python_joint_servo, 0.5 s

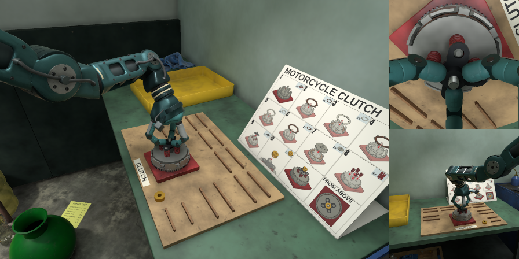R joints 3 43 42 -40 -90 -82, 586 -96 93, 0 0 -100, 15 99 0, 19, tips 0 -18 136, 16 9 136, -15 9 135. Torso joints 831. Base. Camera 101 -453 546, 73 40 -56, 49 -87 1
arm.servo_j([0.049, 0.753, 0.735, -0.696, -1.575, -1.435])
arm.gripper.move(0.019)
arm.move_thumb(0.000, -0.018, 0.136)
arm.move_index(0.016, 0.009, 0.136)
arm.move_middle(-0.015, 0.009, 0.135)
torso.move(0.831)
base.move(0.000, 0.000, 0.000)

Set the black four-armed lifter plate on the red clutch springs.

arm.servo_j([0.049, 0.750, 0.747, -0.696, -1.582, -1.442])
arm.gripper.move(0.022)
arm.move_thumb(0.000, -0.019, 0.136)
arm.move_index(0.016, 0.010, 0.136)
arm.move_middle(-0.016, 0.010, 0.135)
